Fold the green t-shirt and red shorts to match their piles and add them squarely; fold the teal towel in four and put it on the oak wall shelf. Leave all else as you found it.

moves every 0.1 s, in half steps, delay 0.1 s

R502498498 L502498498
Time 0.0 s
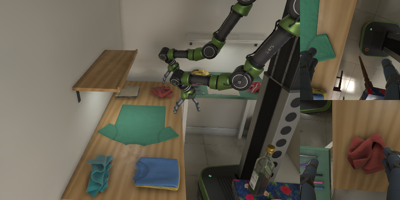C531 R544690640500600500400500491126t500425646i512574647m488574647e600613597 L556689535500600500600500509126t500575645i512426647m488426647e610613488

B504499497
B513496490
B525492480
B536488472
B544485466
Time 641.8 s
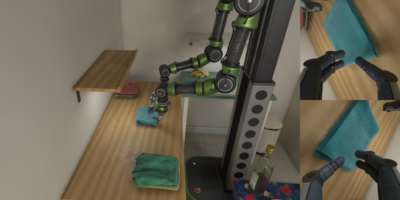C531 R506705584453578459442437448021t500481645i512518646m488519646e603622606 L502703544462578550547563438021t500519645i512482647m488482647e592622501

R473528490 L475524512
R477538490500500500500 L477534510500502500500
R480542493 L481538509
R486538495 L487534507
R492526497 L494524504
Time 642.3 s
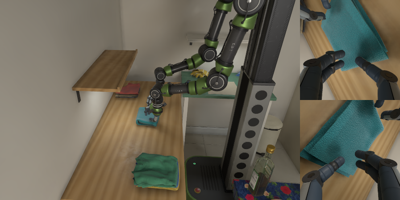C531 R500711582454579458442438447021t500481645i512518646m488519646e593621604 L497709547463578550546562437021t500519645i512482647m488482647e584620504

hold
hold
hold
hold
hold
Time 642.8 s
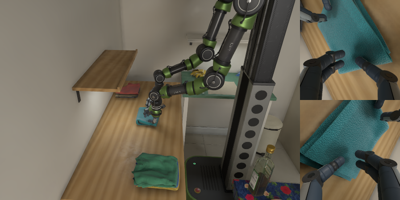C531 R500714582454579458442438447021t500481645i512518646m488519646e592620604 L496712547463578550546562437021t500519645i512482647m488482647e582620504

R500500500 L500500500
hold
L502500500
R502500498 L502500500
hold
hold
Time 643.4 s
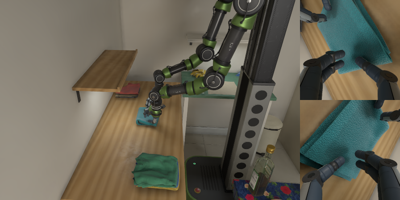C531 R500714582454579459442438447021t500481645i512518646m488519646e592620604 L496712547463578550546562437021t500519645i512482647m488482647e582620504

R502500500
L502500500
R502502500
hold
hold
L502500498
Rt500500501
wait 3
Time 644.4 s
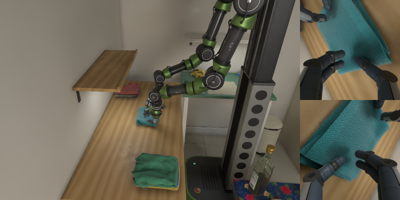C531 R500714582454579459442438447020t500481646i512518646m488519646e591620604 L496712547463578550546562437021t500519645i512482647m488482647e582620504

hold
L502500500
R502502500 L502504500
Rt500499499
L502504500
R504500498 L504502500
R508500499 L508500499
R518500497 L516498497
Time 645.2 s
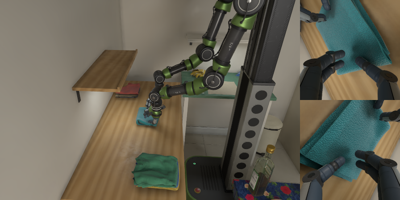C531 R500715582454579459442438447020t500481645i512518646m488519646e592620604 L496713547463578550546562437021t500519645i512482647m488482647e582620504

R528500498t500499501 L528498496
R542500497 L542500497
R552500496 L554500496
R565500493t500498501 L565500495
R573500491 L573498493
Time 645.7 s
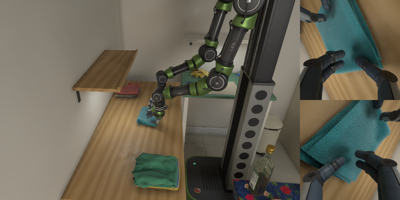C531 R508715581454579459442438447020t500482645i512518646m488519646e600622605 L504713546463578550546562437021t500519645i512482647m488482647e590622502

R579500492 L579500492
R583500492 L581500492
R585500492 L583502492
R585500492t500498500 L585500492
R585502492 L585500492
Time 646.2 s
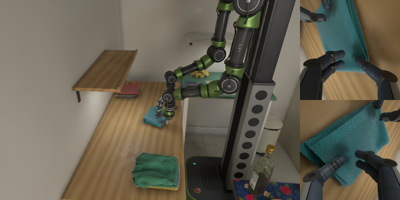C531 R523715579454579459442438447020t500481646i512518646m488519646e616623607 L519713545463579550546562437021t500519645i512482647m488482647e605623496

R583502492t500497500 L583500492
R581500492t500497501 L579500494
R575500493 L575500493
R569500495 L569500493
R563502494 L561500494
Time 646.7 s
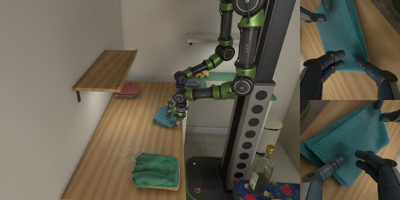C531 R539715578454579459442438447021t500481645i512518646m488519646e630621611 L535714543463579550546562437020t500519645i512482647m488482647e617621489

R552502496 L552500496
R542500495 L542500497
R532500496 L532502496
R522502498 L520500497
R512502499 L514500499
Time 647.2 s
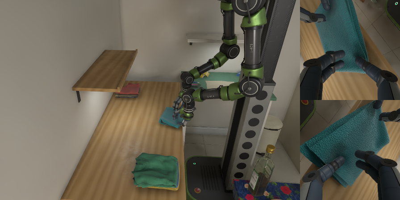C531 R548715577454579459442438447020t500481645i512518646m488519646e636619614 L545714542463578550546562437020t500519645i512482647m488482647e622620484

hold
hold
hold
L498492500
L494484500
L488478499
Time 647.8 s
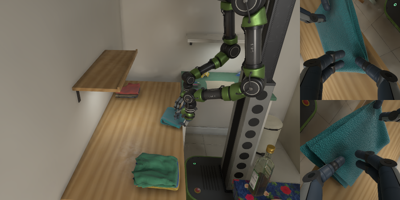C531 R549715577454579459442438447020t500481645i512518646m488519646e636619615 L546713542463578550546562437020t500519645i512482647m488482647e623620484

L484480501
Rt500497501 L475486506
L469494512
L463500515
L461502515
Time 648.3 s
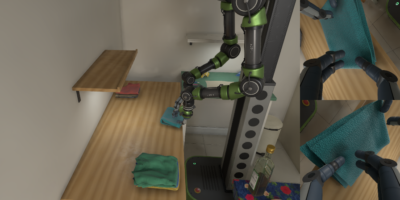C531 R549715577454579459442438447020t500481646i512518646m488519646e636619615 L541710543463578550546562437020t500519645i512482647m488482647e620620486

L465502516
L473506512
L483512509
L492520503
L496522502
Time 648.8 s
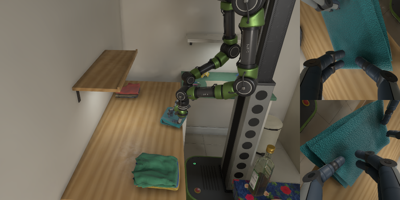C531 R549715577454579459442438447020t500481646i512518646m488519646e636619615 L535712546463578550546562437020t500519645i512482647m488482647e615622490

L500522500
L500514500
hold
hold
hold
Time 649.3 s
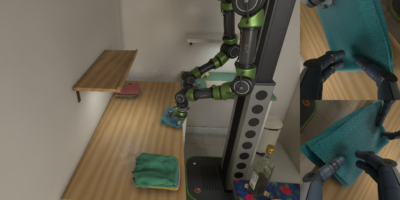C531 R549715577454579459442438447020t500481646i512518646m488519646e636619615 L535715546463578550546562437020t500518645i512482647m488482647e614622490

hold
L502500500
L506500498t500501501
L510500497t500502501
L516500495
L523500494
L527502492
L529502490
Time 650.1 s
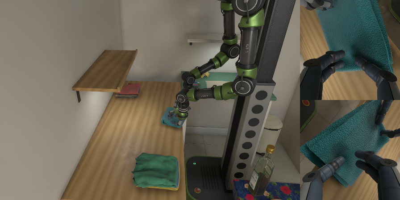C531 R549715577454579459442438447020t500481646i512518646m488519646e636619615 L538715545463578550546562437020t500518645i512482647m488482647e616621489

L529500492t500503500
L527500492
L525500494
L518500495t500503501
L514500497
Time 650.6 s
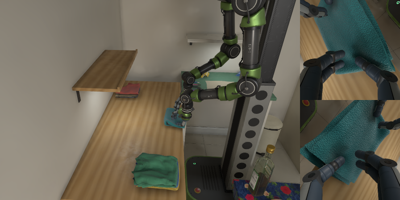C531 R549715577454579459442438447020t500481646i512518646m488519646e636619615 L543715543463578550546562437020t500519645i512482647m488482647e620620486

hold
Lt500503501
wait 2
R506500498 L504500498
R510500499 L508500499
R514500499 L512500499
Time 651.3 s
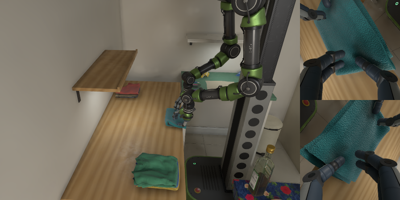C531 R550715577454579459442438447020t500481646i512518646m488519646e637619615 L544715543463578550546562437021t500519645i512482647m488482647e620620485

R514502499 L514500499t500503501
R514502499 L514500499
hold
R508500499t500496500 L508502499
R504500500
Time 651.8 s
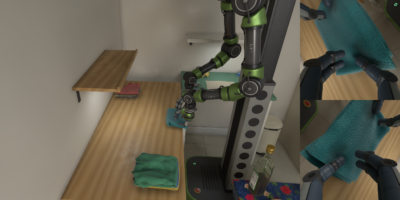C531 R552715577454579459442438447020t500481646i512518646m488519646e638619616 L546715543463578550546562437021t500519646i512482647m488482647e622620484

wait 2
Rt500497501
hold
R500500500t500497502 L500500500
R500488500498502502500 L502488500502498500500
R500474500496504504500 L502472498504496502500
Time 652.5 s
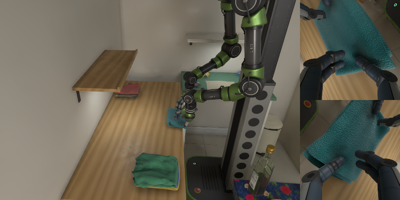C531 R552715577454579458442438447021t500480646i512518646m488519646e638619616 L546715543463578550546562437021t500519646i512482647m488482647e622620484

R504462502493506508500 L504458496508494505500
R506458504493506510500 L504452494510494507500
R508466505493506508500t500501499 L506462496508496507500t500499500
Rt500502499 L504478498t500498499
Rt500503499
